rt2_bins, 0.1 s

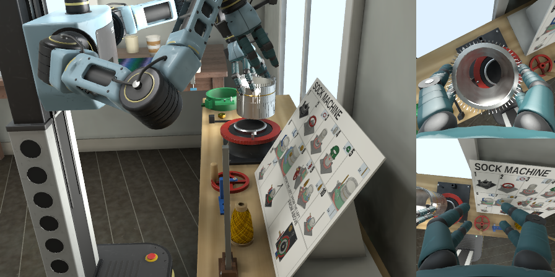R 515 -213 1085, 44 5 -90, 11 -99 0, 51, tips 19 -34 131, 19 34 131, -19 34 131, -19 -34 131. L 521 37 958, 36 -18 -92, -45 -89 0, 108, tips 20 61 131, 19 -64 131, -19 -58 132, -19 57 132. Base. Camera 405 -1120 1321, -2 91 -42, 100 0 -4

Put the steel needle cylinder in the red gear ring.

0 128 128 128 128 128 128 137 128 128 128 128 128 128 128 128 128 128 128 128 126 123 123 129 128 126 42 128 128 128 128 128 128 128 128 128 128 128 128 128 128 128
